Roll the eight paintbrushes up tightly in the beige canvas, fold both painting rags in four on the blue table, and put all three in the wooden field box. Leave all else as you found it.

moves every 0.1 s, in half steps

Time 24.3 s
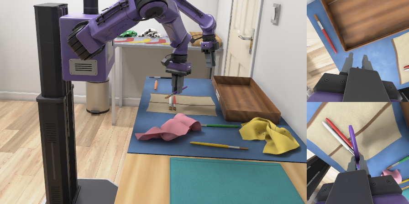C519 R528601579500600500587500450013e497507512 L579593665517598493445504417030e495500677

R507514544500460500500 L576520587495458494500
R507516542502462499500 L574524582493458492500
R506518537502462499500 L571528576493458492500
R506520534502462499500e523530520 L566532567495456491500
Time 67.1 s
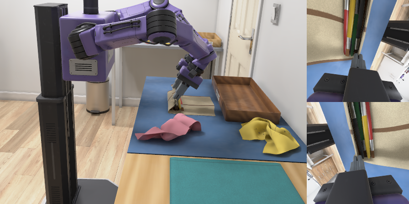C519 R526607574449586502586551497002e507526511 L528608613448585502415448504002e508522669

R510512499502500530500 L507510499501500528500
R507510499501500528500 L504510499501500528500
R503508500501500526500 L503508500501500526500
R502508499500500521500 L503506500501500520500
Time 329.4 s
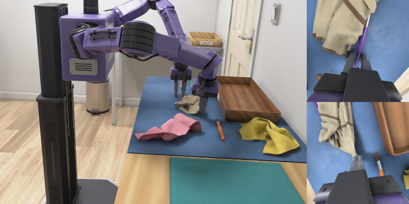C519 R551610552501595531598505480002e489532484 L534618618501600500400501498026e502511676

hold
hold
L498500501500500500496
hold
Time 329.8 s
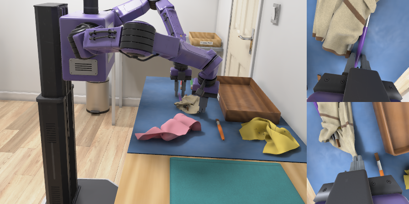C519 R551610552501595531598505480002e489532484 L534618619501600500400501498022e502511676

L500500500500500500496
hold
L500500500500500500496
hold
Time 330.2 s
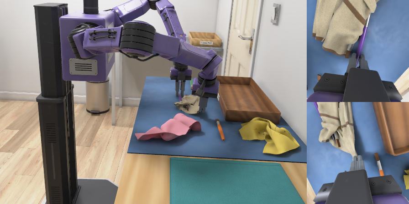C519 R551610552501595531598505480002e489532484 L534618618501600500400501498014e502511676

L500500500500500500497
hold
L500500500500500500497
hold
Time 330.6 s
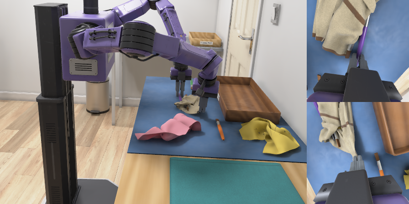C519 R551610552501595531598505480002e489532484 L534618619501600500400501498011e502511676

hold
hold
hold
hold
L499498514
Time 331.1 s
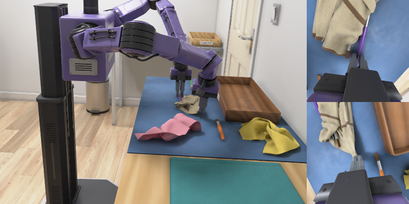C519 R551610552501595531598505480002e489532484 L534618618501600500400501498011e502511676

L499496530500502500500e491500532
L497492558e482498555
L496490583
L494490603500502500500
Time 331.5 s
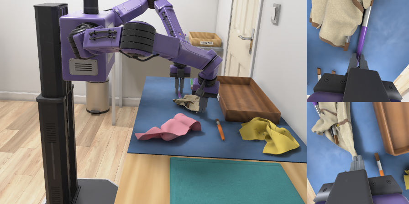C519 R551610552501595531598506480002e489532484 L534617629501600500400501498011e500510683

L494490612500504500500
L494490612
L492492613500504500500e443508590
L489496613e439512588
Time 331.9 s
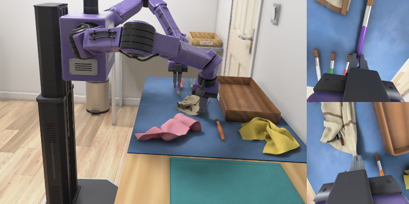C519 R551610552501595531598505480002e489532484 L533616645501600499400501500011e491510698

L491498614e436520585
L491500614501502502500e435522578
L492502613501504502500e434528573
L492508610e436532566
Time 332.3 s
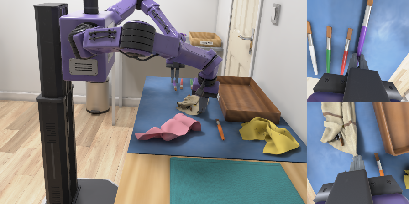C519 R551610552501595531598505480002e489532484 L531616667501600499400501502011e479513712

L493514604503504500500e441534557
L497516585503504500500
L499514559
L500508534
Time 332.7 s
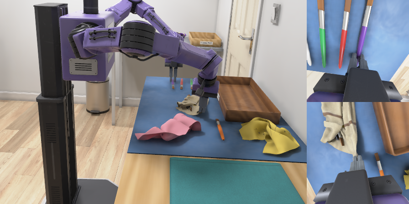C519 R551610552501595531598505480002e489532484 L530618680501600499400501504011e471519720

hold
hold
hold
hold
L500500500500500500515
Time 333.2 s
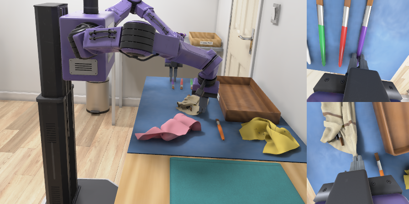C519 R551610552501595531598505480002e489532484 L530618681501600500400501504011e470519721

hold
hold
hold
L502494499
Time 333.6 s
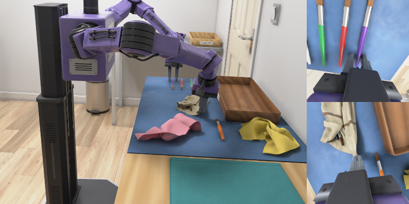C519 R551610552501595531598505480002e489532484 L530618681501600500400501504026e470519721

L502484496497502500500
L506468482497504500500
L511452461497506500500
L519442436497508500500
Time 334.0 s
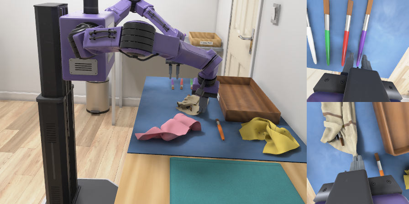C519 R551610552501595531598505480002e489532484 L531613678501600498400501507026e470517720

L523444417494508500500
L528454404494508500500e546470455
L528462398494508500500
L530468394494508500500
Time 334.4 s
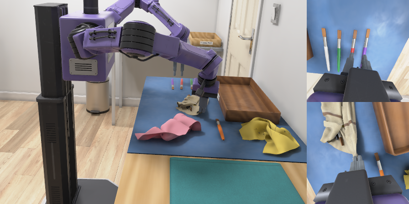C519 R551610552501595531598505480002e489532484 L535606664501600496401501511026e477511713

L529472393
L529478390496506501500
L529482390494506500500e554490431
L529484390494508500500e553496433
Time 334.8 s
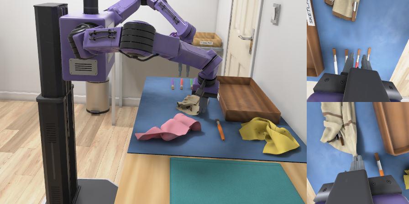C519 R551610552501595531598505480002e489532484 L541601643500600494401501515026e487507701

L526488390494506500500e550500430
L525490391494508500500e547502430
L522496394494508500500e543506431
L518498408494508500500e535510443
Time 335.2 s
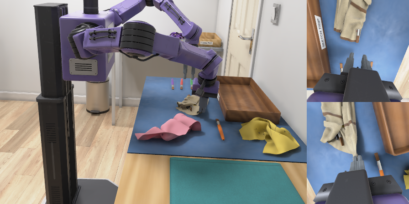C519 R551610552501595531598505480002e489532484 L545600625500600491402501520026e495508689

L510502433496506498500
L506504458496504498500
hold
hold
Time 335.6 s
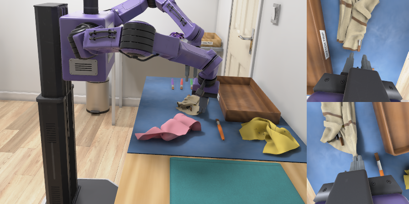C519 R551610552501595531598505480002e489532484 L546600618500599490402502522026e499509683

hold
hold
L507500499503502500503
L516504494504504499506
L529512491509508498500
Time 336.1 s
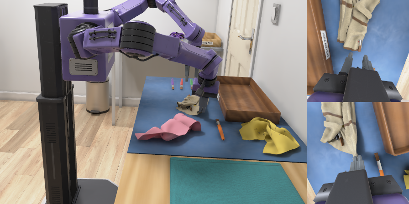C519 R551610552501595531598505480002e489532484 L547600618500600490403502523032e500509682

L538522486511512498500
L541532486514514498500
L539538484513512499500
L534546487509508498500
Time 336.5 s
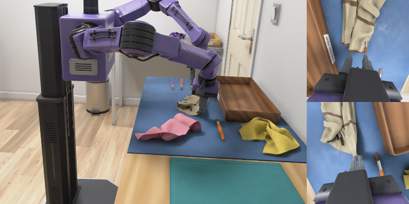C519 R551610552501595531598505480002e489532484 L553604616500600496404501529032e504513674

L528550489504504499503
L520554493
L516554494
L510548496
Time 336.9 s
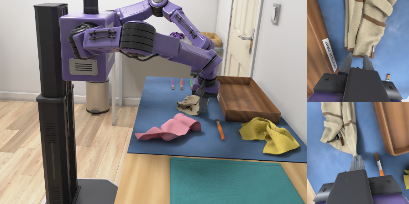C519 R551610552501595531598505480002e489532484 L558614614500600499405500531035e508519669

L506536498
L503520500500500497497
L500510500502500499509
Le501506504
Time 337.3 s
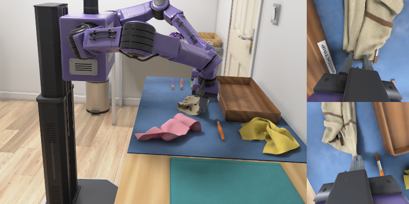C519 R551610552501595531598505480002e489532484 L559618614501600500405501532034e509522667

L500500500500500500500
hold
hold
L498502501
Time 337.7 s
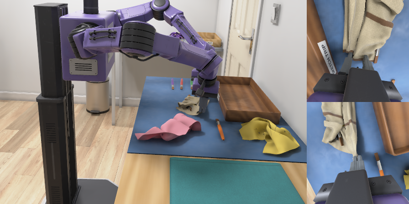C519 R551610552501595531598505480002e489532484 L559618614501600500405501532034e509523668

hold
hold
hold
L497500500500500500495
L496500501
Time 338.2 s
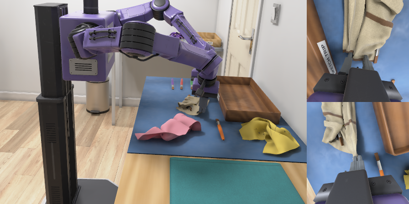C519 R551610552501595531598505480002e489532484 L559618614501600500405501532034e509522668

L494500502
L494500502500500500495
L494500502
L493500501500500500495
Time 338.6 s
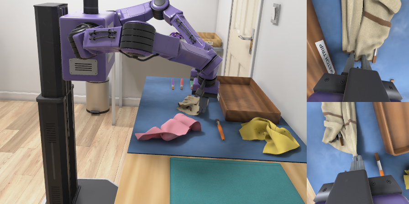C519 R551610552501595531598505480002e489532484 L558618614501600500405501532024e509522669

L493500501
L493500501500500500495
L494498502
L496500501500500500495
